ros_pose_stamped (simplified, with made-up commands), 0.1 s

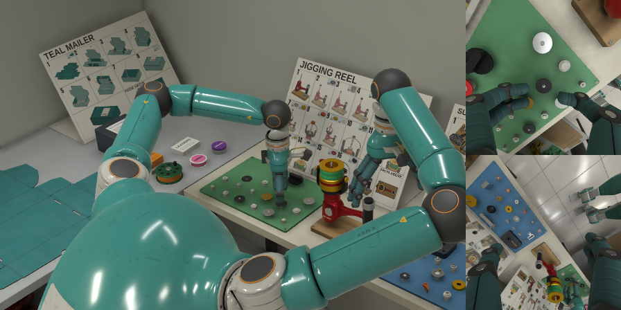R 482 -156 254, 1 0 -100, -90 43 0, 126, tips 0 -75 146, 12 74 147, -12 74 147. L 529 233 33, 0 0 -100, -67 -74 0, 39, tips 0 29 129, 12 -27 131, -12 -27 131. Base. Camera -536 -1011 1153, 51 69 -52, 77 -63 -8
right_pose: {position: {x: 0.4822, y: -0.1563, z: 0.2544}, orientation: {x: -0.534, y: 0.846, z: 0.000, w: 0.003}}
right_gripper: {position: 0.1261}
right_thumb: {thumb_x: 0.0000, thumb_y: -0.0749, thumb_z: 0.1456}
right_index: {index_x: 0.0115, index_y: 0.0736, index_z: 0.1467}
right_middle: {middle_x: -0.0115, middle_y: 0.0736, middle_z: 0.1467}
left_pose: {position: {x: 0.5292, y: 0.2327, z: 0.0334}, orientation: {x: 0.933, y: -0.359, z: 0.000, w: 0.001}}
left_gripper: {position: 0.0388}
left_thumb: {thumb_x: 0.0000, thumb_y: 0.0286, thumb_z: 0.1293}
left_index: {index_x: 0.0115, index_y: -0.0273, index_z: 0.1309}
left_middle: {middle_x: -0.0115, middle_y: -0.0273, middle_z: 0.1309}
base: {forward: 0.0000, left: 0.0000, turn_left: 0.000}

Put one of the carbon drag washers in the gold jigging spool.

right_pose: {position: {x: 0.4822, y: -0.1565, z: 0.2541}, orientation: {x: -0.534, y: 0.846, z: 0.000, w: 0.003}}
left_pose: {position: {x: 0.5296, y: 0.2318, z: 0.0254}, orientation: {x: 0.933, y: -0.359, z: 0.000, w: 0.001}}
left_gripper: {position: 0.0386}
left_thumb: {thumb_x: 0.0000, thumb_y: 0.0291, thumb_z: 0.1301}
left_index: {index_x: 0.0115, index_y: -0.0270, index_z: 0.1311}
left_middle: {middle_x: -0.0115, middle_y: -0.0270, middle_z: 0.1310}
base: {forward: 0.0002, left: 0.0000, turn_left: 0.000}
